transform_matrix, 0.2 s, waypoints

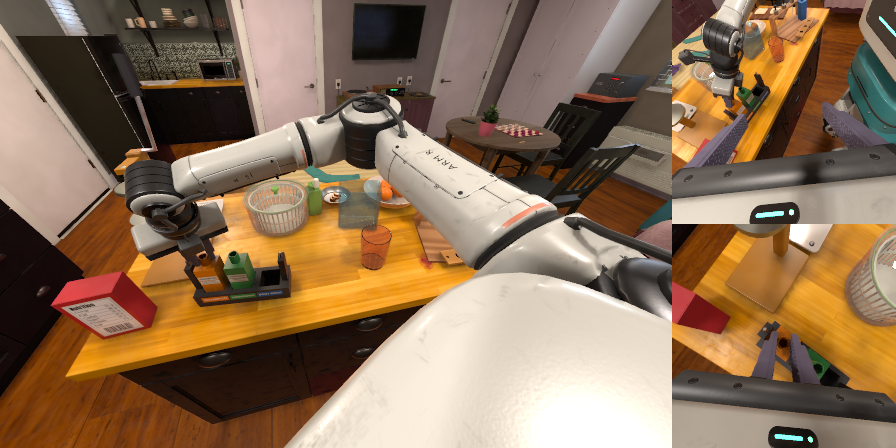R 592 -65 143, 43 -4 -90, -10 -100 -1, 21. L 368 136 340, 2 -75 -66, -100 0 -3, 128. Base. Head -42 40. Camera 133 -57 531, 57 -52 -64, -67 -74 0
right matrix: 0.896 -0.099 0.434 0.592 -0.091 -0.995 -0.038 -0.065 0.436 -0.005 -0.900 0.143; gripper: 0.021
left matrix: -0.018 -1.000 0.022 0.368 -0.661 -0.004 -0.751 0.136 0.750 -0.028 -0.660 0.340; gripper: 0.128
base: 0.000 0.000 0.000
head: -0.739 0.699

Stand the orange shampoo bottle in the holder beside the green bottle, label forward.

right matrix: 0.895 -0.103 0.434 0.592 -0.095 -0.995 -0.040 -0.065 0.436 -0.005 -0.900 0.143; gripper: 0.014
head: -0.738 0.699
